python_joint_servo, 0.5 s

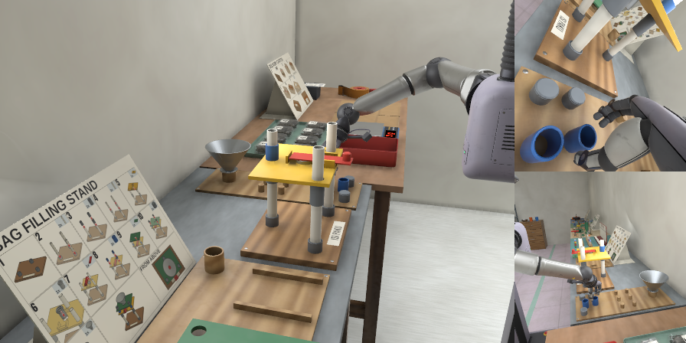R joints 103 70 52 95 -54 -37 -57, 484 -253 54, 0 0 -100, 54 84 0, 46, tips 13 9 105, 20 69 106, 5 68 105, -8 34 55. Torso joints 766. Base. Camera 234 1122 617, 31 -88 -37, -95 -33 -1
arm.servo_j([1.793, 1.223, 0.910, 1.653, -0.935, -0.647, -0.996])
arm.gripper.move(0.046)
arm.move_thumb(0.013, 0.009, 0.105)
arm.move_index(0.020, 0.069, 0.106)
arm.move_middle(0.005, 0.068, 0.105)
arm.move_ring(-0.008, 0.034, 0.055)
torso.move(0.766)
base.move(0.000, 0.000, 0.000)

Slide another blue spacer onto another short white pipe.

arm.servo_j([1.724, 1.196, 0.914, 1.619, -0.892, -0.594, -1.067])
arm.gripper.move(0.031)
arm.move_thumb(0.013, 0.016, 0.105)
arm.move_index(0.020, 0.059, 0.106)
arm.move_middle(0.005, 0.058, 0.105)
